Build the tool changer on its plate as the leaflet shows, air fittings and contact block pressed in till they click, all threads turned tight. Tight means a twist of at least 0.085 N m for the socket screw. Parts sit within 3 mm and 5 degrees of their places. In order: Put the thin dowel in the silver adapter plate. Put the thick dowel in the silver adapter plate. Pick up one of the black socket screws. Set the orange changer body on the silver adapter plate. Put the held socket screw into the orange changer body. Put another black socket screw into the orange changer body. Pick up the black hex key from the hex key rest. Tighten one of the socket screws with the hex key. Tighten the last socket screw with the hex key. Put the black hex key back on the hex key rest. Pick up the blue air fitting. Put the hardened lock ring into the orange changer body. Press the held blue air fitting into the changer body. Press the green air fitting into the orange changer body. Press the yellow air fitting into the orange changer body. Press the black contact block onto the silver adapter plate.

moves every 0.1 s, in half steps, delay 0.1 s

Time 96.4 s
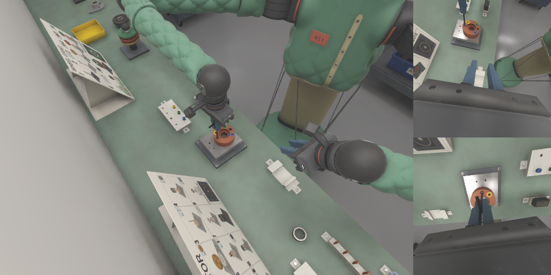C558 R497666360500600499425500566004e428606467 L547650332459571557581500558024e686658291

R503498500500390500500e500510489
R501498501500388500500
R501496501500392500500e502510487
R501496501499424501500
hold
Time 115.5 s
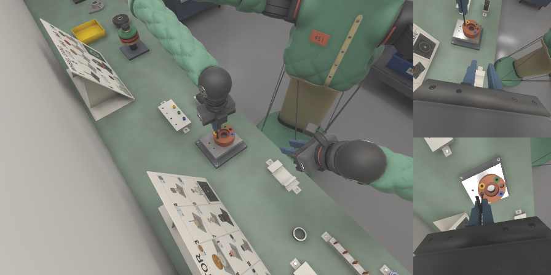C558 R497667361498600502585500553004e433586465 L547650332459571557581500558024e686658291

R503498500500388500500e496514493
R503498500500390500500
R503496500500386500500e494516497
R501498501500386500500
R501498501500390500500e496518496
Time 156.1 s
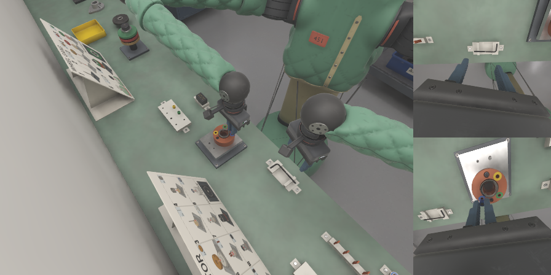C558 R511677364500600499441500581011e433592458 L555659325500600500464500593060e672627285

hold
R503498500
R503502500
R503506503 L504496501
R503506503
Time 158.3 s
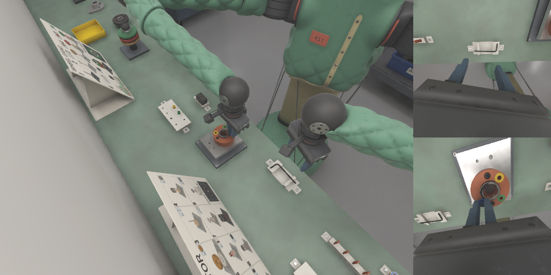C558 R511681363500600500441500581011e432595457 L555659325500600500464500593060e672627285

R501518501
R503512500
R503506500e502500490
R503498500
R503492500
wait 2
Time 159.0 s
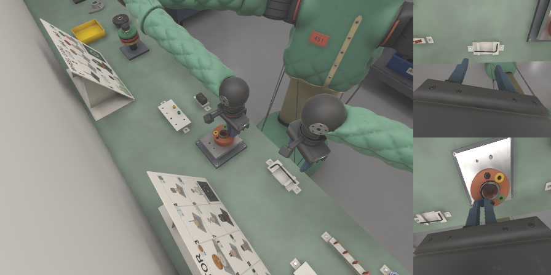C558 R511681363500600501441500581011e433594457 L555659325500600500464500593060e672627285

hold
hold
hold
R504496501
hold
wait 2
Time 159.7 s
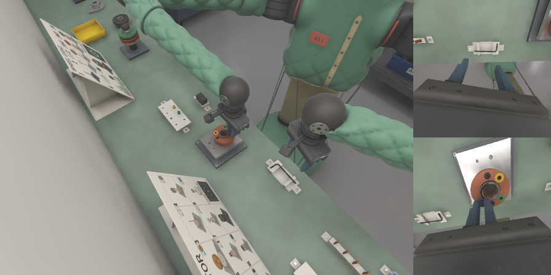C558 R511681364500600500441500581011e433594457 L555659325500600500464500593060e672627285

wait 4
R503498500500500500513
hold
hold
hold
R500492503
R494474508
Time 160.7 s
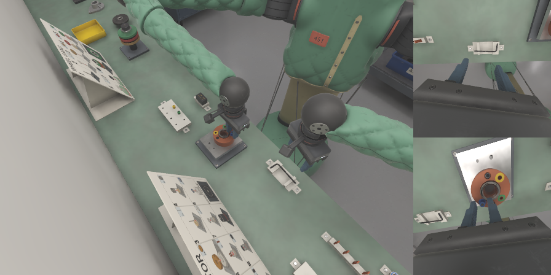C558 R511681363500600500441500581024e433594457 L555659325500600500464500593060e672627285

R481460518
R456466535
R431478550e485518588
R417488558e486522603
R417494558e490530599
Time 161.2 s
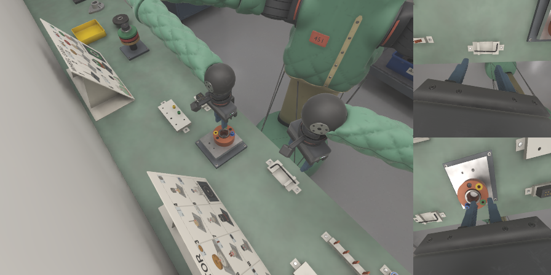C558 R499674372500600500441500581024e430595472 L555659325500600500464500593060e672627285

R417498558e493538599
R419498560e497540598
R420498558e502536593
R419498560
R423504556
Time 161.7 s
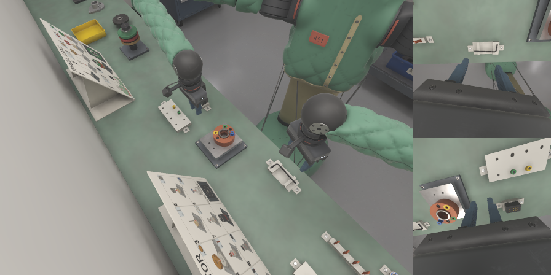C558 R476674388500600500441501581024e429605502 L555659325500600500464500593060e673627285

R426514553
R434532547
R450548538
R470558524
R486562511e499508499
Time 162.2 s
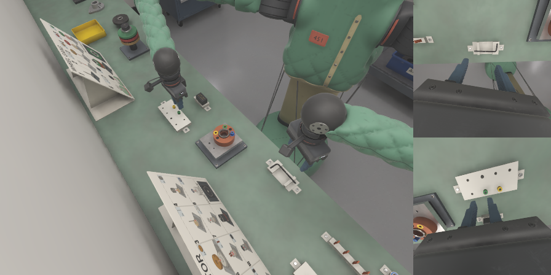C558 R458685400500600500441500581024e433618524 L555659325500600500464500593060e673627285

R497552506 L503498500
R501538501
R504522501
R503506500
hold
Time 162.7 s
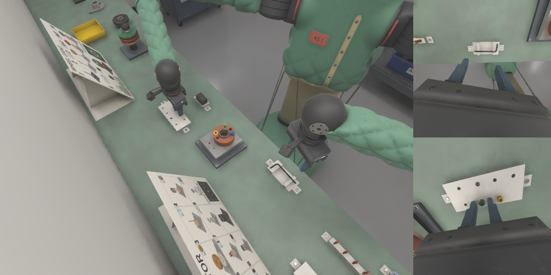C558 R457694401500600500441500581024e433619523 L555659325500600500464500593060e673627285

hold
R504496501500502500476
hold
R501496501500500500500
hold
hold
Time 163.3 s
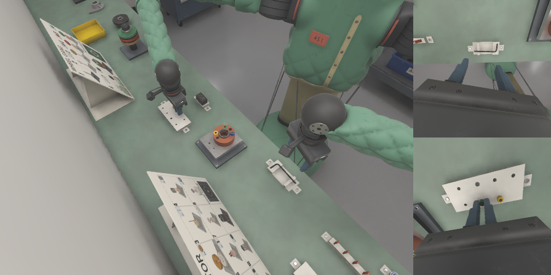C558 R457694401500600500442500581011e433619523 L555659325500600500464500593060e673627285

hold
R503476500
R504452499
R510428496
R520416492
R541416479e491464462
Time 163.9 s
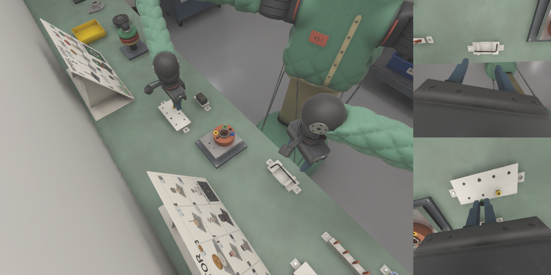C558 R458683400500600500442500581011e433618524 L555659325500600500464500593060e673627285

R560428467e487454440
R573452457e485450422
R583474453e486454411
R586488450e489456402
R590494449e490456398
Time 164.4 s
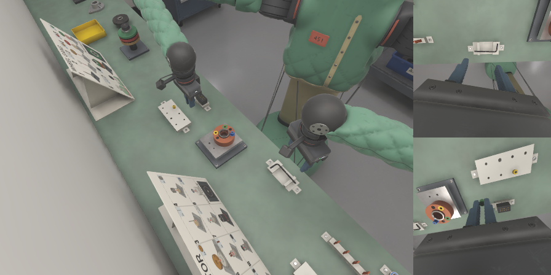C558 R476670390500600500442500581011e430607510 L555659325500600500464500593060e673627285

R588496450e494460397
R587498452e500464391
R583506453e503472394
R577514456e506478397
R558524468e505492417
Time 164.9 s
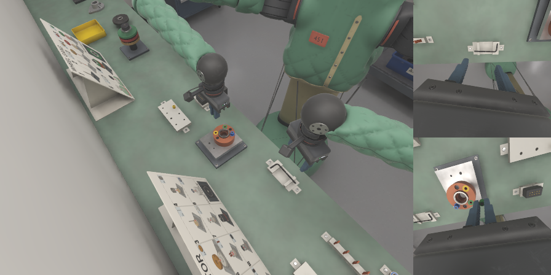C558 R498671376500600500442499581011e430596483 L555659325500600500464500593060e673627285

R540530481e504504438
R520522492e500508466
hold
hold
hold
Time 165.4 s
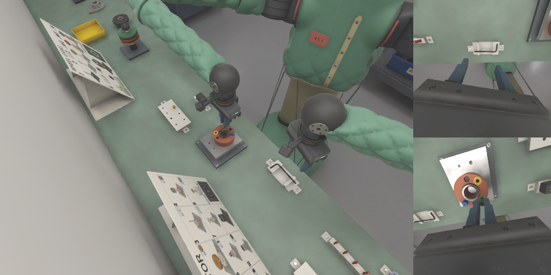C558 R505677372500600500442500581011e430595471 L555659325500600500464500593060e672627285

hold
hold
hold
hold
R501502501
R501506501
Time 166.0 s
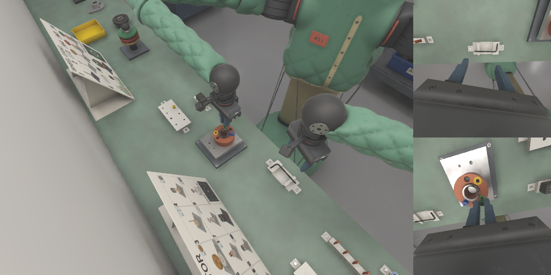C558 R505677372500600500442500581011e430595471 L555659325500600500464500593060e672627285

R503506500
R503504500
R504504501
R503504503
R501504501
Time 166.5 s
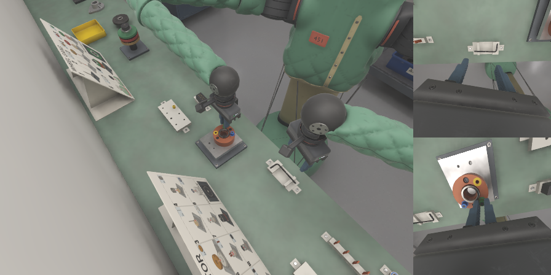C558 R505679372500600500442500581011e430596470 L555659325500600500464500593060e672627285

R503504500
R503502500
hold
hold
R501504501
R501508501
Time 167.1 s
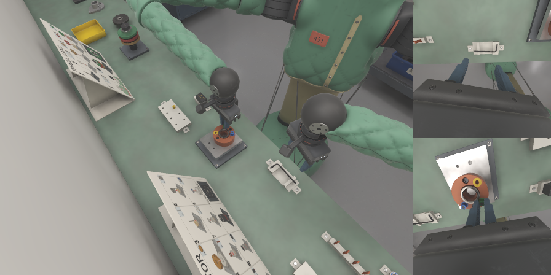C558 R505680372500600500442500581011e430597470 L555659325500600500464500593060e672627285

R501512501
R501518501
R501522501
R501522501
R501522501
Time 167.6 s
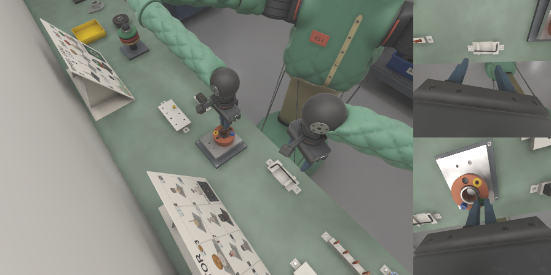C558 R505681372500600500441500581011e430597470 L555659325500600500464500593060e672627285

hold
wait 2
R501512501
R501506501
R501498501
R501492501
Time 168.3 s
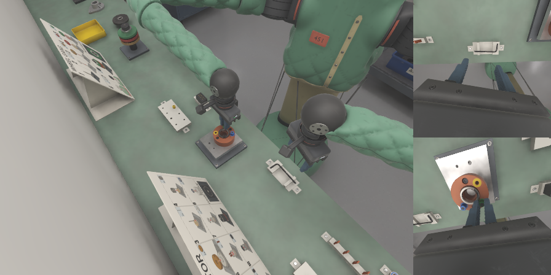C558 R505681372500600500441500581011e430597470 L555659325500600500464500593060e672627285

Re502490493
hold
hold
R503490500
hold
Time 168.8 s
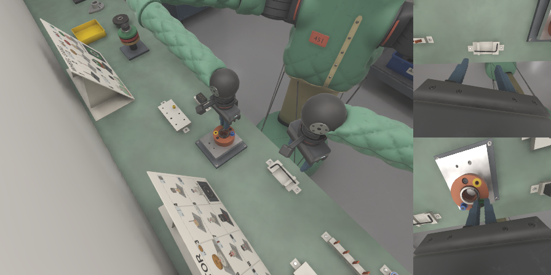C558 R505681372500600500442500581011e430596470 L555659325500600500464500593060e672627285

hold
R501496501
hold
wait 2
R501498501
hold
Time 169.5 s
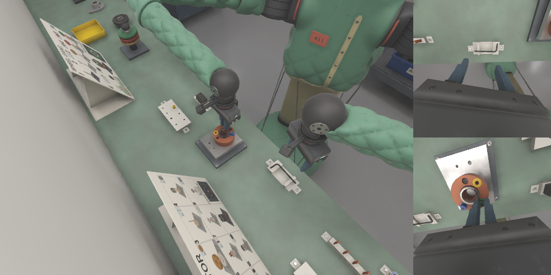C558 R505681372500600500442500581011e430596470 L555659325500600500464500593060e672627285

hold
hold
R501498501500500500513
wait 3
R501492501
R496474507
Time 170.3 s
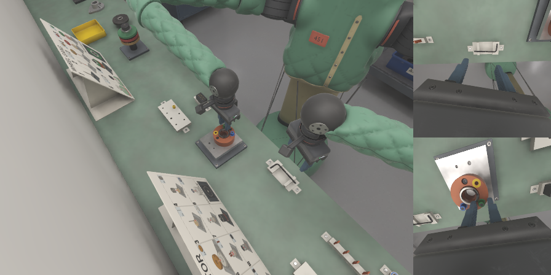C558 R504681372500600500442500581024e430596470 L555659325500600500464500593060e672627285

R481460515
R457466533
R433478552e495522586
R420488558e497530595
R417494558e500534598
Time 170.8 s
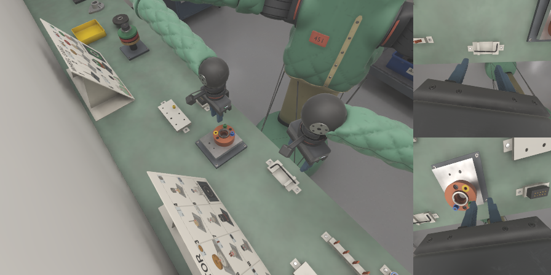C558 R495674379500600500442500581024e429598485 L555659325500600500464500593060e672627285

R417498558e504538593
R419496557
R419496557
R417498558
R421506557
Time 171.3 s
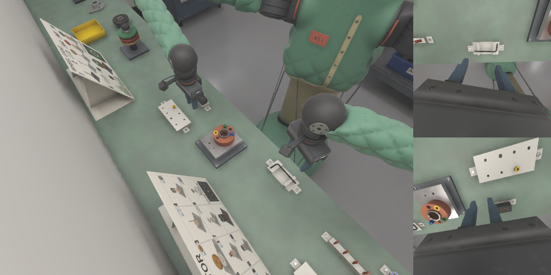C558 R470674396501600500441501581024e432613519 L555659325500600500464500593060e673627285

R429516553
R437532544
R450548535
R469558522
R487560513
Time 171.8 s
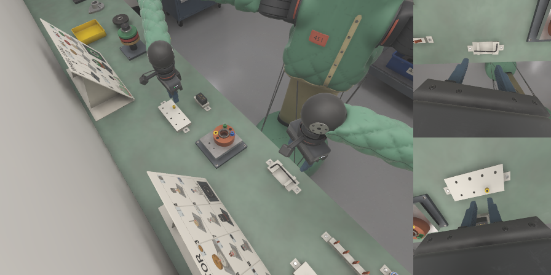C558 R452683408501600500442501581024e436622534 L555659325500600500464500593060e673627285

R499550504
R501538501
R503520500e496494487
R503506500e495492486
R503498500e496492487
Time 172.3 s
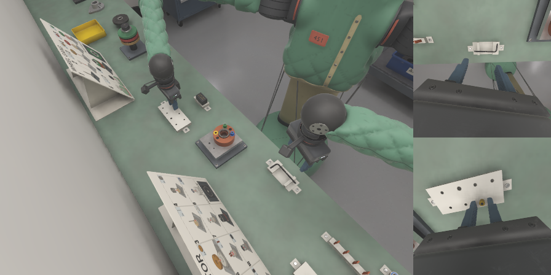C558 R451694409501600500442500581024e436623534 L555659325500600500464500593060e673627285

hold
hold
R501496501500500500476
hold
hold
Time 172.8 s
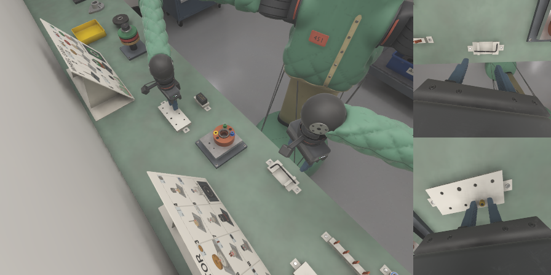C558 R451694409501600500442500581024e436623534 L555659325500600500464500593060e673627285

hold
hold
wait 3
R504474501
R506446500
R511420492
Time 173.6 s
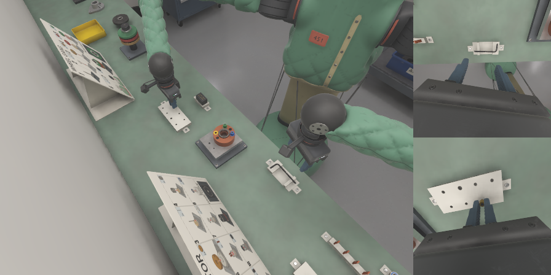C558 R451691409500600500442500581011e436623534 L555659325500600500464500593060e673627285

R521408482
R541414462
R559432446e477440419
R572456433e474436405
R574478430e479444392
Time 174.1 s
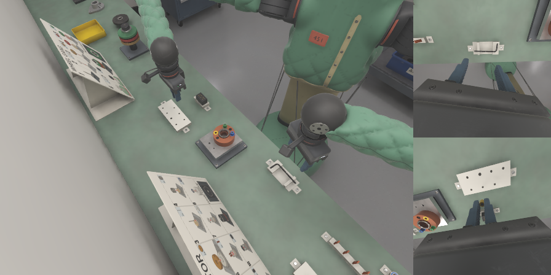C558 R461671399500600500442500581011e434615525 L555659325500600500464500593060e673627285

R579494429e482448387
R579498429e487452381
R579496429e492454383
R577498430
R576504432
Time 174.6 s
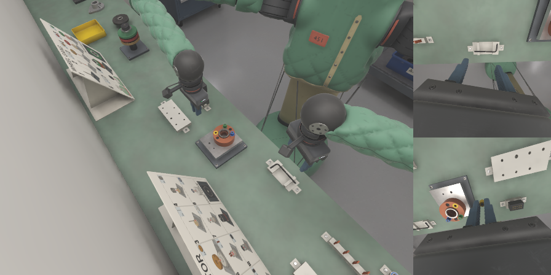C558 R483670378500600500442500581011e429598491 L555659325500600500464500593060e673627285

R572512436e506472386
R553524451e505486411
R539532468499498501500
R520522486
hold
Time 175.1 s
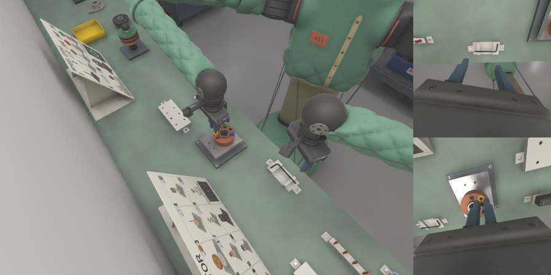C558 R496676366500600500441500581011e430595472 L555659325500600500464500593060e672627285

hold
hold
hold
hold
hold
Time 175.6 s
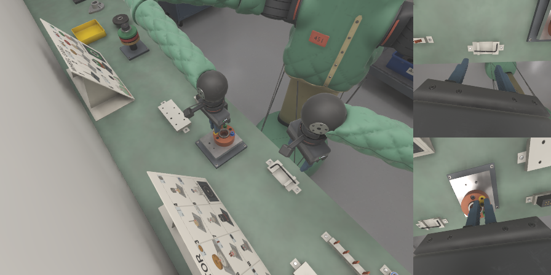C558 R496676366500600500441500581011e430595471 L555659325500600500464500593060e673627285

hold
R501502501500502500500
R503506500
R503506500
R503504500
R501504501
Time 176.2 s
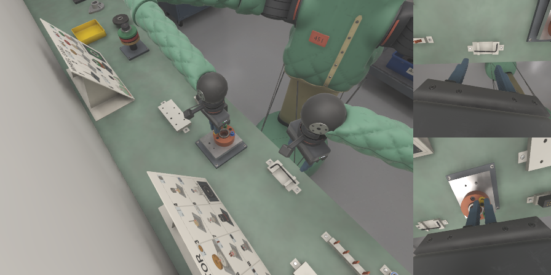C558 R496678366500600500442500581011e430596470 L555659325500600500464500593060e672627285

R503504503
R503506503
R503506500
R503502500
hold
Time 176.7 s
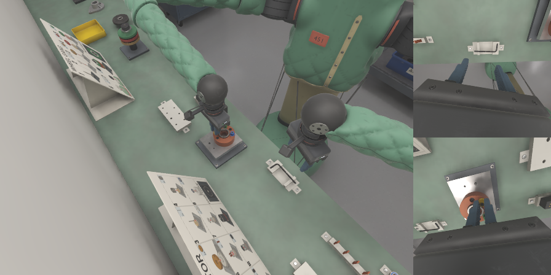C558 R496680366500600500442500581011e430597470 L555659325500600500464500593060e672627285

hold
R501504501
R501508501
R501512501
R501518501
R501522501
R501522501
R501522501
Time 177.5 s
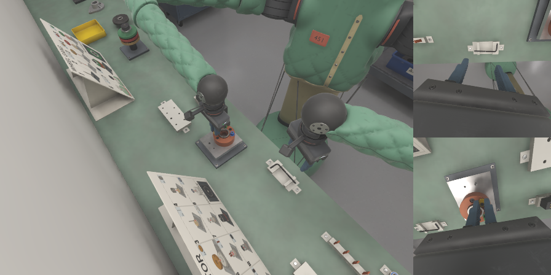C558 R496680366500600500442500581011e430597470 L555659325500600500464500593060e672627285

hold
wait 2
R501512501
R503506503
R503498503
R503492503e502494493
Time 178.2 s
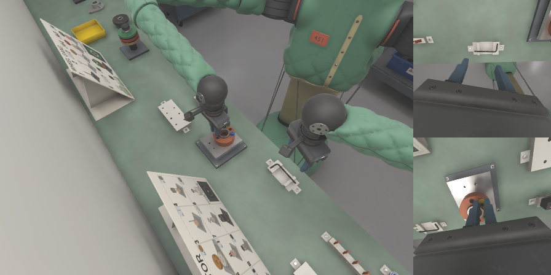C558 R496681366500600500442500581011e430598470 L555659325500600500464500593060e672627285

hold
R503490500
hold
hold
hold
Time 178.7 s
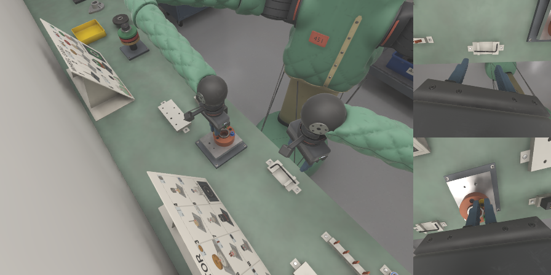C558 R496681366500600500442500581011e430597470 L555659325500600500464500593060e672627285

R504496501
hold
hold
hold
R503496500
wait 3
R503498500499500501513
hold
